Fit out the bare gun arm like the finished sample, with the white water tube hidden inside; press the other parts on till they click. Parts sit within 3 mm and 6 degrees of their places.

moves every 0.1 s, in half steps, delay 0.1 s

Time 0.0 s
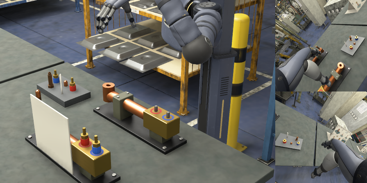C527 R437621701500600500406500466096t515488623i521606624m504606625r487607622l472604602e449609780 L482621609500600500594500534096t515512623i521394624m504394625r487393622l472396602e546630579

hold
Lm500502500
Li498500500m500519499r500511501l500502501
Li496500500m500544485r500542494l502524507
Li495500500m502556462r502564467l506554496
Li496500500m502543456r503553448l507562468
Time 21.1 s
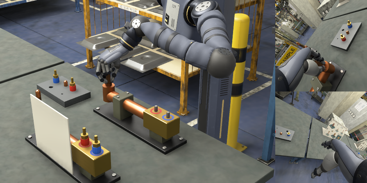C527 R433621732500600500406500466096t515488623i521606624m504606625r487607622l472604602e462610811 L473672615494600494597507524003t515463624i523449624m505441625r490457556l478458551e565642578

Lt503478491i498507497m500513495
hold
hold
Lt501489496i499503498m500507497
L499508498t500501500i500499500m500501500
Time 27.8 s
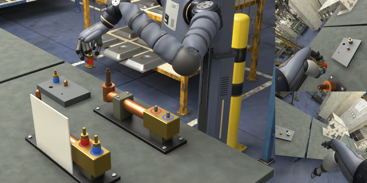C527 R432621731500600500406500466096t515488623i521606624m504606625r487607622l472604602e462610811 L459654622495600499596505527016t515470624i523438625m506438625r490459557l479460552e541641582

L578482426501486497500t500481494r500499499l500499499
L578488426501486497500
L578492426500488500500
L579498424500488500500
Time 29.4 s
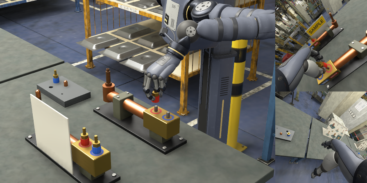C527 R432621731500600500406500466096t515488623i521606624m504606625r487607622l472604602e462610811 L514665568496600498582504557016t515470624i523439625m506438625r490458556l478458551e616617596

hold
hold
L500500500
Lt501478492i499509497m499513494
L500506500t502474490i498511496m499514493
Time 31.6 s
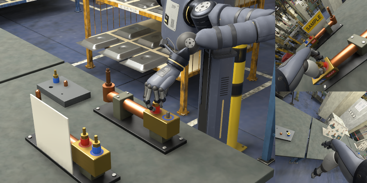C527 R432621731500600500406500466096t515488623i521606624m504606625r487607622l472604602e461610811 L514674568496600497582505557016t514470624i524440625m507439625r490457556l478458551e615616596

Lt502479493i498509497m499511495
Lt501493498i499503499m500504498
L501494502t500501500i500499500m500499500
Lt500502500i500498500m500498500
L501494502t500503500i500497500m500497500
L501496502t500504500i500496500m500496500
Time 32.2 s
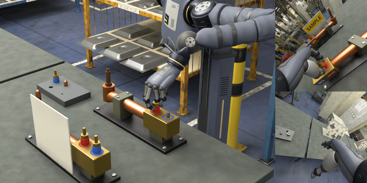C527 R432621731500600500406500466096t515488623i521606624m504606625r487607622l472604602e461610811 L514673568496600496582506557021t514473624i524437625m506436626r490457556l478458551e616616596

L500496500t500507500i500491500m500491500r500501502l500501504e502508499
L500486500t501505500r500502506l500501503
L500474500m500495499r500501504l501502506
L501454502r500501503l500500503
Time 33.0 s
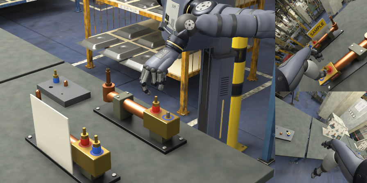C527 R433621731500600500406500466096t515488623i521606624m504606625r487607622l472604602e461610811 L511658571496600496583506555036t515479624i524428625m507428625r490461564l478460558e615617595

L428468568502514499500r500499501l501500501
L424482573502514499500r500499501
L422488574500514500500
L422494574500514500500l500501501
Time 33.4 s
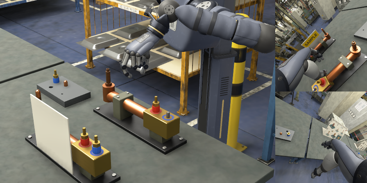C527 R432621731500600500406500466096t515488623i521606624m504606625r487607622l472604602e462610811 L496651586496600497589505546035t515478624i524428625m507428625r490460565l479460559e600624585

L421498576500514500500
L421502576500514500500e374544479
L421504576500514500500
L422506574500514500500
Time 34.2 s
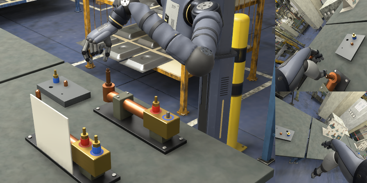C527 R432621731500600500406500466096t515488623i521606624m504606625r487607622l472604602e461610811 L463653618495600498596505526035t515478624i524428625m507428625r490460566l479461560e549641579

L424518573500514500500
L425520574501514502500
L425524574501514502500
L425526572501514502500e427508546
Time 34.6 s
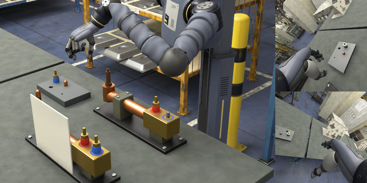C527 R432621731500600500406500466096t515488623i521606624m504606625r487607622l472604602e461610811 L446657633496600499599504516035t515478624i524428625m507428625r490460566l479461560e529645587

L425528572501514502500e432506547
L427532571501514502500
L428536568500514500500
L432540563500514500500
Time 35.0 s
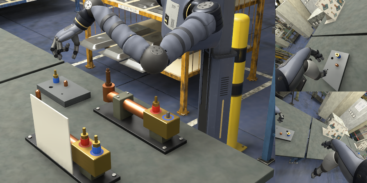C527 R432621731500600500406500466096t515488623i521606624m504606625r487607622l472604602e461610811 L430664649496600500600504506035t515478624i524428625m507428625r490460566l479461560e513647597

L440544557501512502500
L454546544501510502500
L467544532501508502500
L480538518
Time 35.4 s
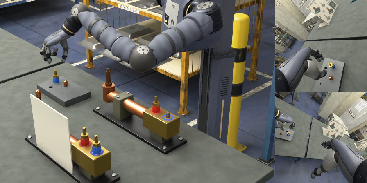C527 R432621731500600500406500466096t515488623i521606624m504606625r487607622l472604602e461610811 L419673660496600500600504497035t515478624i524428625m507428625r490460566l479461560e504650608

L491530508501502502500
L497516502
hold
hold
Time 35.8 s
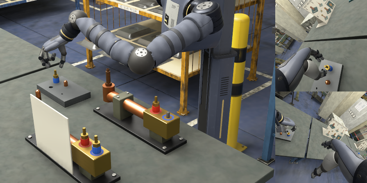C527 R432621731500600500406500466096t515488623i521606624m504606625r487607622l472604602e461610811 L416678662496600501600504495035t515478624i524428625m507428625r490460566l479461560e503653610

hold
L502510499498500501500
L503522501
L503534501
L500540500
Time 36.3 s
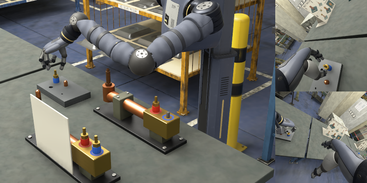C527 R432621731500600500406500466096t515488623i521606624m504606625r487607622l472604602e461610811 L417681662495600500600505495035t515478624i524428625m507428625r490460566l479461560e503655610

L500542500e508514498
L500538500
L500530500
L500522500
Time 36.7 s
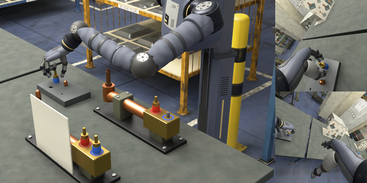C527 R432621731500600500406500466096t515488623i521606624m504606625r487607622l472604602e461610811 L417690662496600500600504495035t515478624i524428625m507428625r490460566l479461560e505658610

L500510500
hold
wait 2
Lt500495500i499505500m500504500
hold
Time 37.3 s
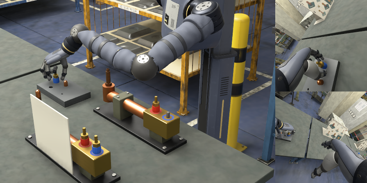C527 R432621731500600500406500466096t515488623i521606624m504606625r487607622l472604602e462610811 L417692662495600500600505495035t515478624i524428625m507428625r490460566l479461560e505659610

Li500505500m500504500
Lt500496500i500505500m500504500
Lt500496500i500505500m500504500
Lt500496500i500505500m500504500
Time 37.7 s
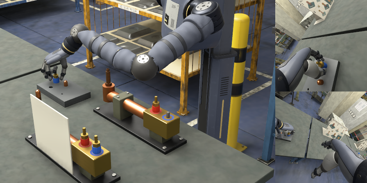C527 R432621731500600500406500466096t515488623i521606624m504606625r487607622l472604602e461610811 L417692662495600500600505495025t515473624i524434625m507432625r490460566l479461560e505659610

Lt500496500i500505500m500504500
Lt500501500i500501500m500504500
Lt500497499i499502499m500501500
Lt501489497i499505498m500503498r500500498l500500498
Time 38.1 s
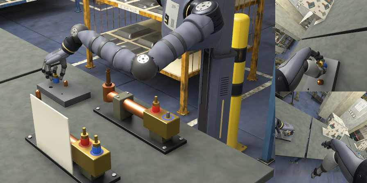C527 R432621731500600500406500466096t515488623i521606624m504606625r487607622l472604602e461610811 L417692662495600500600505495020t515472625i524437626m507437625r490460566l479461560e505659610

Lt502481494i499509497m499506497r500500497l501500497
Lt501485496i499507498m499505498
L500492500r500500497l501499497
L502476499i498508498m500506498r500500497
L508456493500498500500l501499498
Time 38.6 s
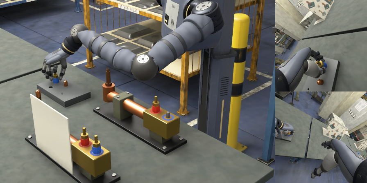C527 R432621731500600500406500466096t515488623i521606624m504606625r487607622l472604602e461610811 L417692662495600500600505495017t515469624i524438625m506436625r490460563l479461557e505659610

L518440483500494500500t501486496r500500497l500500498
L533430470500490500500l500500498
L548426455500488500500r500499497l500500498
L557430443500488500500t502484495i499509497m500507497l500499498
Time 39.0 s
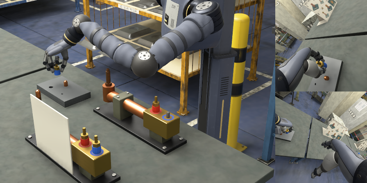C527 R432621731500600500406500466096t515488623i521606624m504606625r487607622l472604602e462610811 L420680659495600500600505499017t515469624i523438626m506437625r490460559l479460554e506655607

L563436437500486500500t502482494i499510497m500508497e544468448
L569442434499486498500t502481494r499499499
L572448432501486497500i498511497m500509497l500499499
L573452429501488497500r500499499
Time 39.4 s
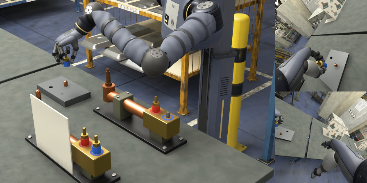C527 R432621731500600500406500466096t515488623i521606624m504606625r487607622l472604602e461610811 L434666646495600499599505509016t515469624i524438626m506437625r490459557l479459552e515649596

L574458427499488498500
L575462426499486498500
L578464426502486499500i498511496r499499499
L578466426502486499500
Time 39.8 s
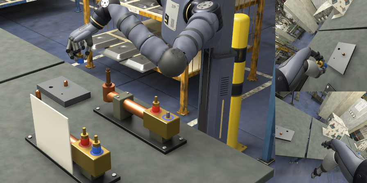C527 R432621731500600500406500466096t515488623i521606624m504606625r487607622l472604602e461610811 L449657630495600499598505519016t515469624i524438626m507437625r490458556l478458551e530645586

L577470425499486498500e593472466
L577474425499488498500e601470471
L579476424499488498500e600476478
L579480424501486497500e604480485
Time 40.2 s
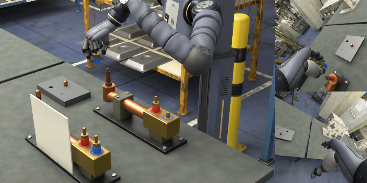C527 R432621731500600500406500466096t515488623i521606624m504606625r487607622l472604602e462609811 L466650615495600498596505528016t515469624i524439626m507437625r489458556l478458551e550639579

L579480424502486499500
L579482424500488500500
L581488425500488500500
L580492425500486500500
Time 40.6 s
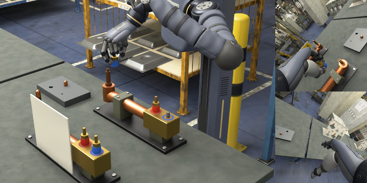C527 R432621731500600500406500466096t515488623i521606624m504606625r487607622l472604602e461610811 L483647598496600498593505538016t515469624i524439626m507437625r489458556l478458551e574634578

L579496424499486498500
L578502422499486498500
L579508424500486500500
L580516425500486500500e589466553
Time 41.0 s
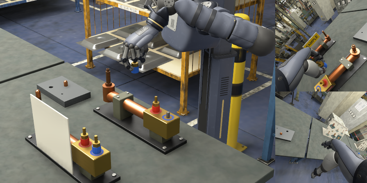C527 R432621731500600500406500466096t515488623i521606624m504606625r487607622l472604602e461610811 L499646582496600498588504547016t515469624i524439626m507437625r489458556l478458551e599624585

L578524426500486500500t503480493m499509496r500499500e575474552
L571536430500488500500
L562550438500488500500
L547558453500488500500
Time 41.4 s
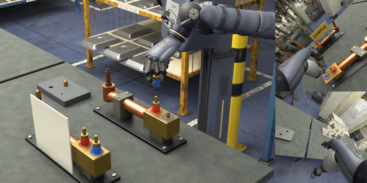C527 R432621731500600500406500466096t515488623i521606624m504606625r487607622l472604602e461610811 L516651566496600498583504555016t515469624i524439626m506437625r490457556l478458551e616618596

L530560472499490498500
L516552484499494498500
L508540493
L503526498
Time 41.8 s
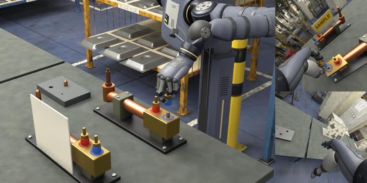C527 R432621731500600500406500466096t515488623i521606624m504606625r487607622l472604602e461610811 L523663559497600498579504561016t515469624i524438626m506437625r490457556l478458551e621616600

hold
hold
hold
hold
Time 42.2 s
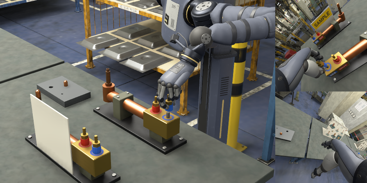C527 R432621731500600500406500466096t515488623i521606624m504606625r487607622l472604602e462610811 L524667558497600497579504561016t515469624i524438626m506437625r490457556l478458551e621615600

L499506498502500503500t503478492i498513495m500510495
L498510497504500507500t503474490i498515494m500512495
L499514498t504473490
L500518500
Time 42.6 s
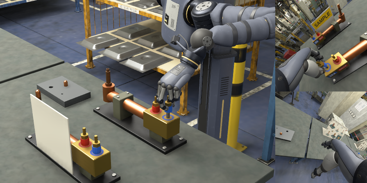C527 R432621731500600500406500466096t515488623i521606624m504606625r487607622l472604602e461610811 L523668558494600499579505561016t515469624i524439625m506438624r490457556l478458551e621616601

L500522500
L498524501
L498528501501500502500
L500532500
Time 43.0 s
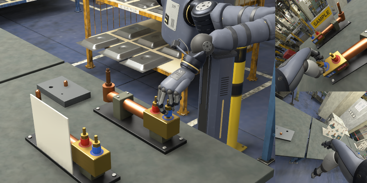C527 R432621731500600500406500466096t515488623i521606624m504606625r487607622l472604602e461610811 L523672558494600499579506561016t515469624i525440625m507438625r490457556l478458551e621616600

L500532500
L500534500501500497500
L500520500
L500506500t503472489i497513496
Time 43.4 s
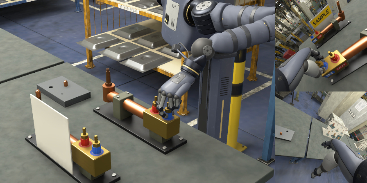C527 R433621732500600500406500466096t515488623i521606624m504606625r487607622l472604602e461610811 L523675558492600498579507561015t515469624i525440625m506438624r490457556l478458551e621616600

L500496500e499508498
L500488500
Lt503475491i497512496m499510496
L500490500
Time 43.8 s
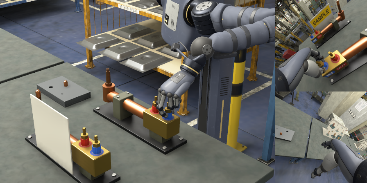C527 R432621731500600500406500466096t515488623i521606624m504606625r487607622l472604602e462610811 L523674558494600499579506561016t515470624i525440626m506438625r490457556l478458551e621617600

Lt503472489i497513495m499511495
hold
Lt502478492i498510496m500509496
L500492500t501492498i499503499m500503499
L500494500t500501500i500499500m500499500
Lt500502500i500498500m500498500
Lt500503500i500497500m500496500
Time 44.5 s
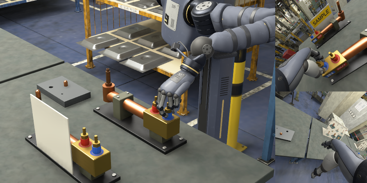C527 R432621731500600500406500466096t515488623i521606624m504606625r487607622l472604602e462610811 L523674558493600499579506561018t515471625i524439626m506437625r490457556l478458551e621616600

L501496502t500503500i500496500m500495500
L501494502t500506500i500492500m500493500r500502503l501502502
L501484502t500504500i499493500m500496500r500501503l501502505
L500472500r500502506l500501504
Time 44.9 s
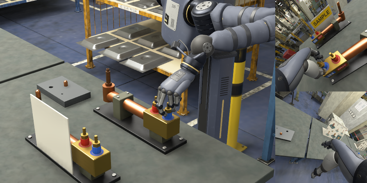C527 R432621731500600500406500466096t515488623i521606624m504606625r487607622l472604602e461610811 L523672558493600499579506561027t515475625i525434626m506432625r490457557l478459551e621616600

L498454501l500501503
L493438508
L473436529500504500500r500500502l500500502
L449444552500510500500t500499500r500500502l501500502
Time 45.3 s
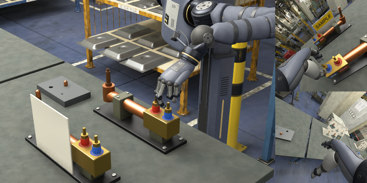C527 R432621731500600500406500466096t515488623i521606624m504606625r487607622l472604602e461610811 L523663559493600499579506561033t515478625i524429626m506430625r490459562l478461556e621616601

L431458566500514500500r500500502
L424470573499514498500r500500502l501500502
L421480576499514498500r500500502l500500502e431530447
L422484578500514500500e417538446
